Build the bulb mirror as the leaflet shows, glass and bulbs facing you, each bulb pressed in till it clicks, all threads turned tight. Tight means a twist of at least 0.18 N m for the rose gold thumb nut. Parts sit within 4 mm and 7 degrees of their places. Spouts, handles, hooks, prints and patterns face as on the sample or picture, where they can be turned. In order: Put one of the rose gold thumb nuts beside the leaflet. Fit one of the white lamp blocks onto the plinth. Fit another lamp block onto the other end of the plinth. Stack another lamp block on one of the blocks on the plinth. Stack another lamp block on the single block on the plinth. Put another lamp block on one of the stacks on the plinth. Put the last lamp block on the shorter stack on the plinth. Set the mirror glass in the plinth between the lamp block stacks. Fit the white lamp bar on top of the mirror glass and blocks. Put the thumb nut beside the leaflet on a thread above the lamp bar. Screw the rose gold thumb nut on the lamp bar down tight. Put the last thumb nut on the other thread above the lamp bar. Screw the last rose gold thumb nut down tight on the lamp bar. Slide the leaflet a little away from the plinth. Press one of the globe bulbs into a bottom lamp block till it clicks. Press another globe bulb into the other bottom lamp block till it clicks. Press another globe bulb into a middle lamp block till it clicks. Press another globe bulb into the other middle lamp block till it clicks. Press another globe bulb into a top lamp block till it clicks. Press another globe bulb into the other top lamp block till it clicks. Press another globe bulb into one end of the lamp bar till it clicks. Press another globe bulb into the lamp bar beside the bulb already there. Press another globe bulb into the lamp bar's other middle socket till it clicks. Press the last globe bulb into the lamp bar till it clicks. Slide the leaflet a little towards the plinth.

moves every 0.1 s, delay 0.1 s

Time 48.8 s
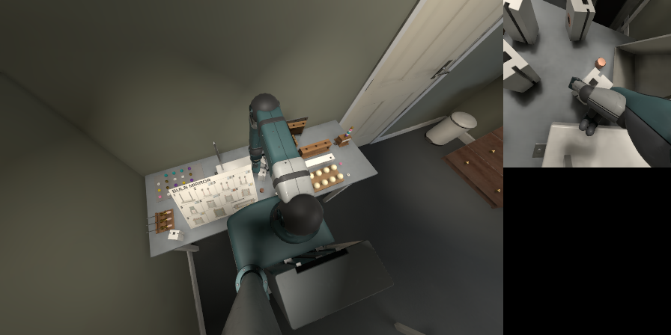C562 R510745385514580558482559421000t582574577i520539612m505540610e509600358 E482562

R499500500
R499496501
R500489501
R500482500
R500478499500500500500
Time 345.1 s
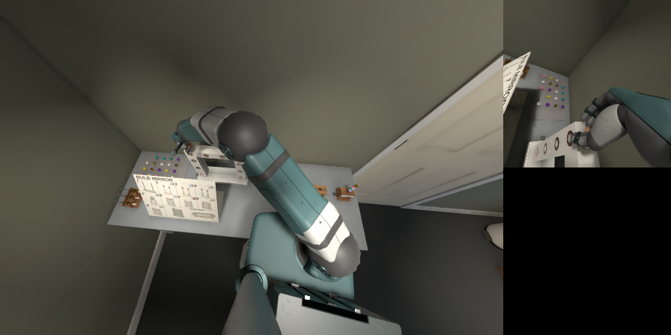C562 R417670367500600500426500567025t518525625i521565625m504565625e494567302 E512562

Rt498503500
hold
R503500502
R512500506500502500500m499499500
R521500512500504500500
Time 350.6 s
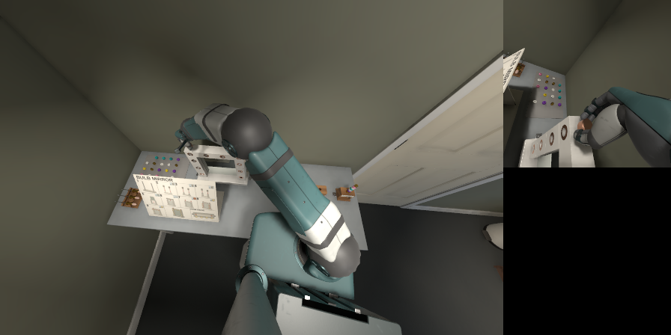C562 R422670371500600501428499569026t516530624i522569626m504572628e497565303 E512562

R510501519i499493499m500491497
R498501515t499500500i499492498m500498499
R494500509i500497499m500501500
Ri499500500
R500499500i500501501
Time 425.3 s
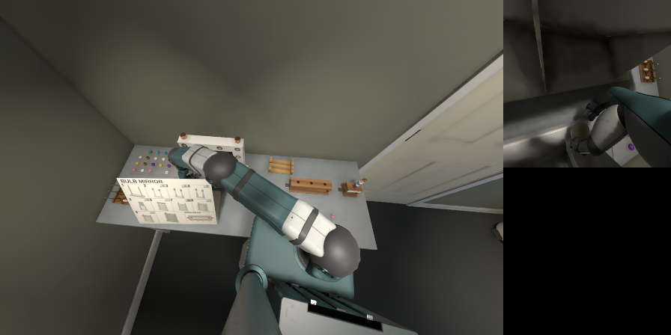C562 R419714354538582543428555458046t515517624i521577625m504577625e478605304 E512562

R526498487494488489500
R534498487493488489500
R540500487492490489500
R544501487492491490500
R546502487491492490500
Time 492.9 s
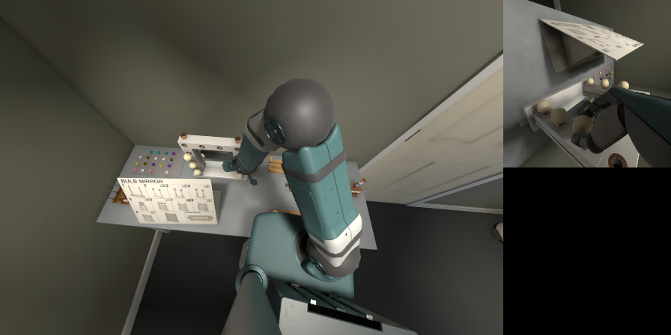C562 R481678351523574562405531499030t517523624i521569626m505568625e516545296 E512562

R502500513501502501500t500531489i499475491
R503500511t500531489i499476492m500487495
R501500505
hold
hold
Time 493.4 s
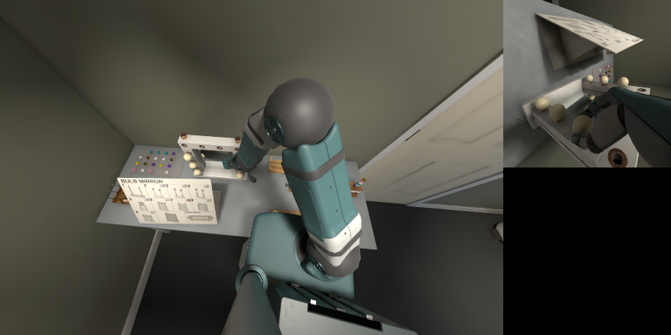C562 R481678354524574562405531500030t517523624i522568625m504568625e516546297 E512562

R501500502
R500500500
R500500498500499500500
R500500497
R500500497
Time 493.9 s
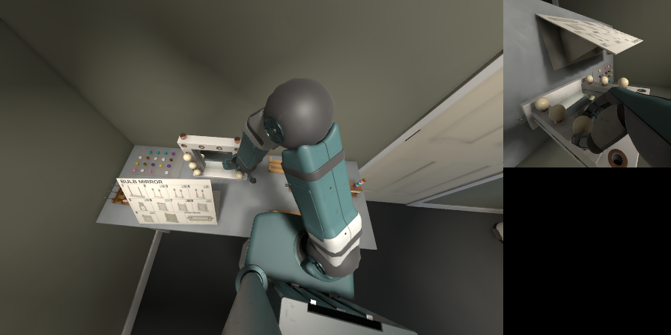C562 R480678353524574562405531500030t516522624i521568625m504568625e515546296 E512562

Rt503534488m501489496
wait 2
Rt501518496i499489497m500494498
R500500499t499500500i500499500m499500500
R500500500t500498500i500502500m500502500
R501499501t500497500i500505500m500505500
Rt500494500i500509500m500510500
R501500501500500500500i500508500m500508500
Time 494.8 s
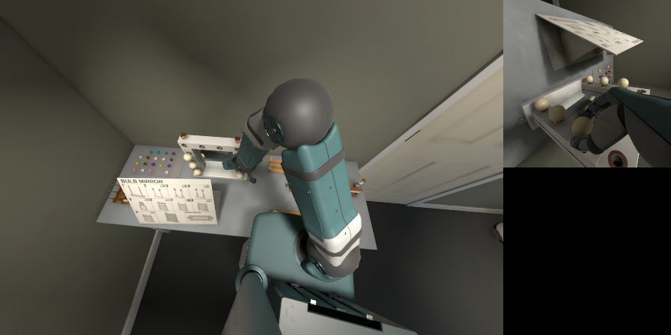C562 R480678353524574563405531500036t516519625i521570626m504569626e516546296 E512562

Rt500498500i500505500
Rt500501500i500501500m500501500
hold
hold
R501500495500499500500t499501500
R501499490
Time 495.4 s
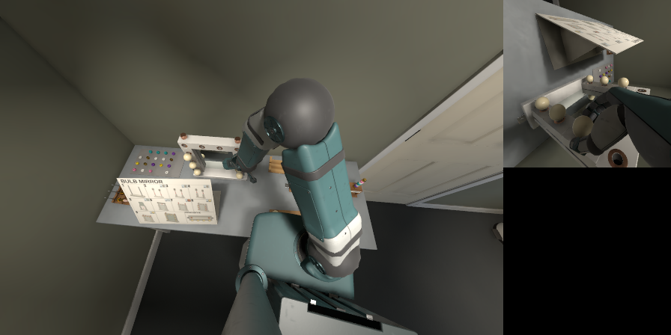C562 R481678353524574563405531500046t516516625i521577626m504577626e516546297 E512562

R500499485500498500500
R500500483499496498500
R503501484497495495500
R507502487494495492500
R513506487491495489500
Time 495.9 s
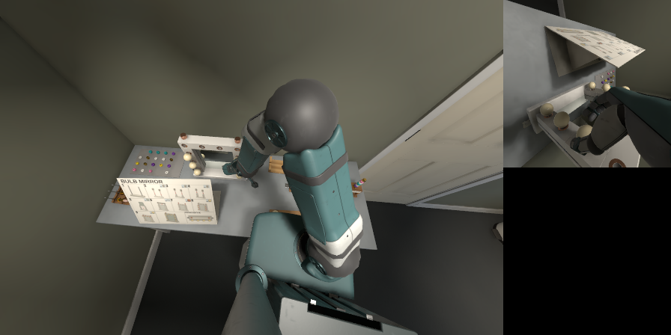C562 R481678346523575563406534494046t515516625i521577626m504577626e516544294 E512562

R518508487490495487500
R522509486489495486500
R526510486488495486500
R529511486487496487500
R531512486487496487500
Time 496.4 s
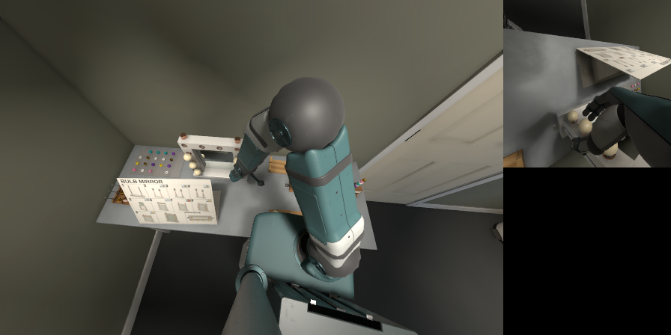C562 R493683338537579550419554475046t515516625i521577626m504577626e517544295 E512562

R533513486486496488500
R534513487485497488500
R534513487485498489500
R535513486484498490500
R536513485484499491500
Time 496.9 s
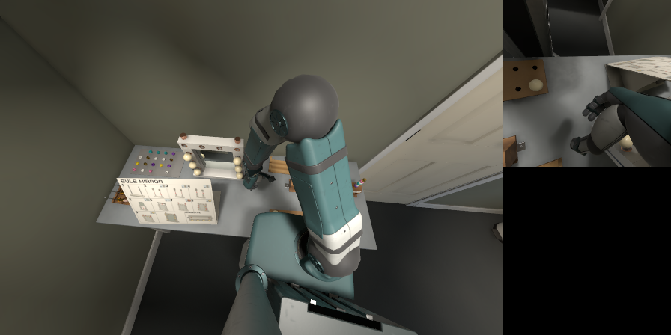C562 R510689330550580533432560457046t515516625i521577626m504577626e519548301 E512562

R535513486483500492500
R535513486483501493500
R534513485483501495500
R534513484482502496500
R533513485482504497500
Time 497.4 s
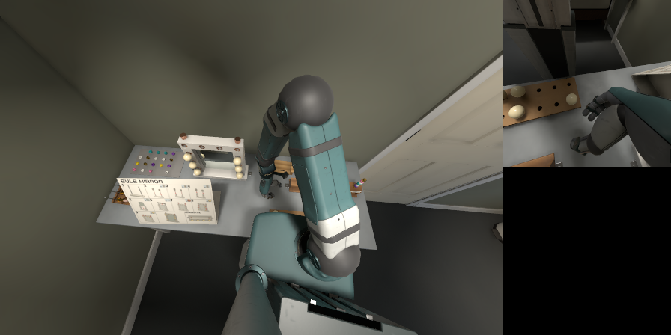C562 R530696321560579508440552439046t515516625i521577626m504577626e524556313 E512562

R532513486482505498500
R532513486483506500500
R531512486483507501500
R530512486483507503500
R530512487484508504500
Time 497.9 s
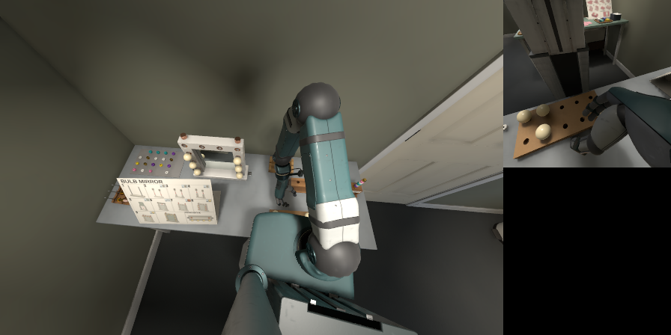C562 R548703313561576476434531431046t515516625i521577626m504577626e537570328 E512562

R529511487486510505500
R528510487487510505500
R527510488487510506500
R526510488488511507500
R524510489489511507500
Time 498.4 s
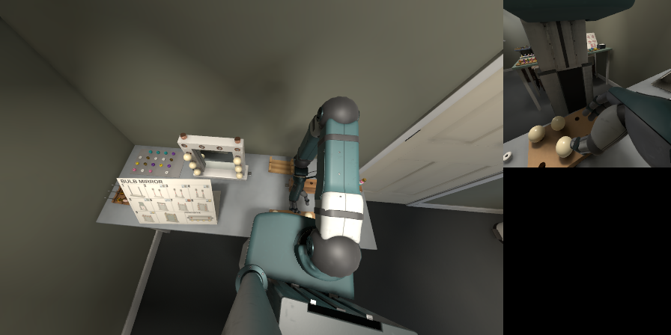C562 R564709305546571446421505439046t515516625i521577626m504577626e559586335 E512562

R520508490491509507500
R515506492493507506500
R510504495496505503500
R505502497498503502500
R502501499
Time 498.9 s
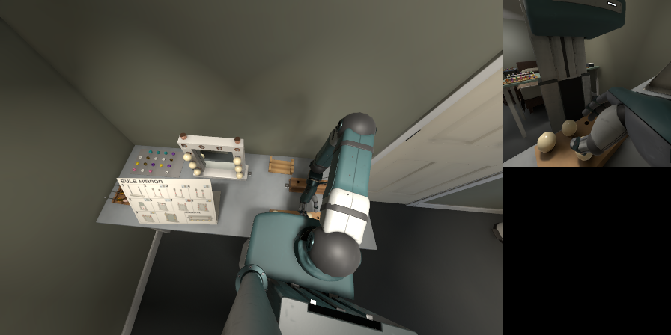C562 R573712299528566430413487453046t515516625i521577626m504577626e576598334 E512562

hold
hold
hold
hold
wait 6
R500504500
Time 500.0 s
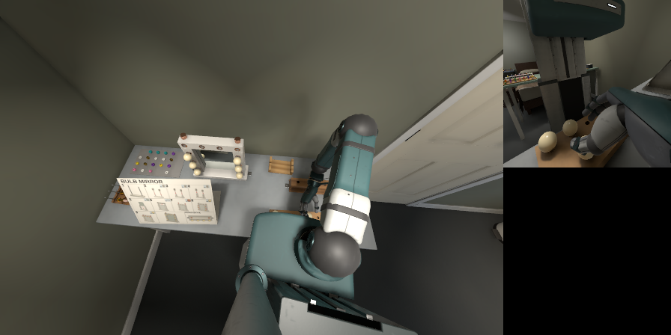C562 R574713299527566429412486454046t515516625i521577626m504577626e577598333 E512562

R500509500
R500516501
R500521501500500499500
R500522500
R500519500500500500500
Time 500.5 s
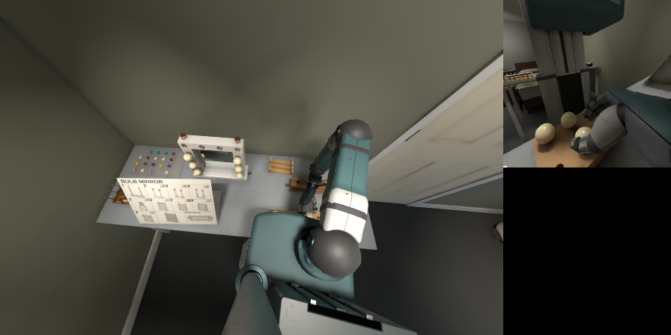C562 R574720299527565429412487454046t515516625i521577626m504577626e577604334 E512562

R500514500
R500510500500500500500
hold
hold
R500500500
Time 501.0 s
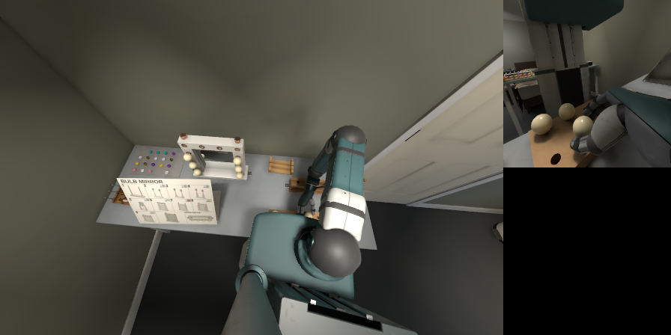C562 R574726299527565429412486454046t515516625i521577626m504577626e577611335 E512562

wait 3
Rt500506500i500494500m500494500
hold
Rt500506500i500494500m500494500
Rt500505500i500494500m500494500
Rt500501500i500499500m500494500
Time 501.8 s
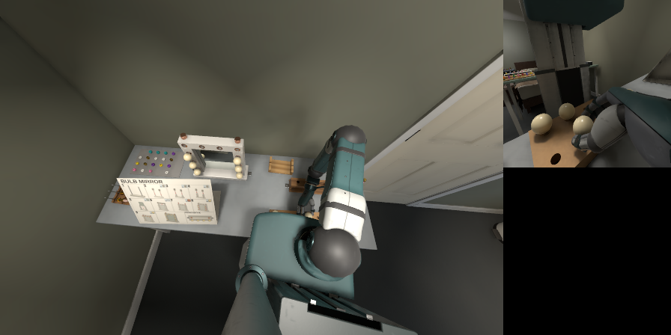C562 R574726299527565429412486454035t515521625i521571626m504571626e577611335 E512562

Rm500497500
Rt501509498i500495499m500498499
Rt501517496i500490498m500497498
hold
Ri499490497m501495498
